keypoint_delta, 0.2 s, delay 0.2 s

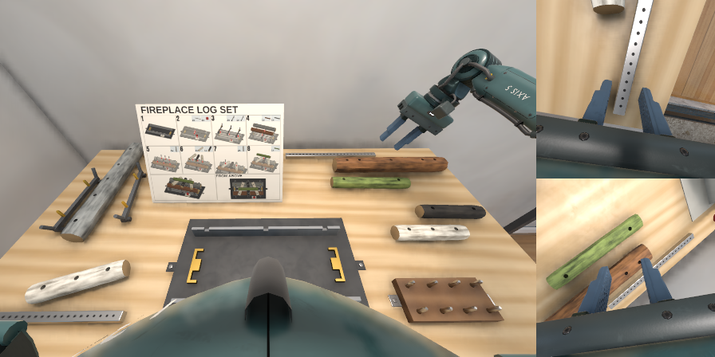R 349 332 470, -41 91 7, -86 -41 30, 40. L -619 465 84, 17 99 0, 1 0 -100, 36. Base. Head 0 46. Camera 525, 0 72 70, 100 0 0

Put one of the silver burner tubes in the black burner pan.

R500500500 L558510500501501501501501501 B500500500 E499499
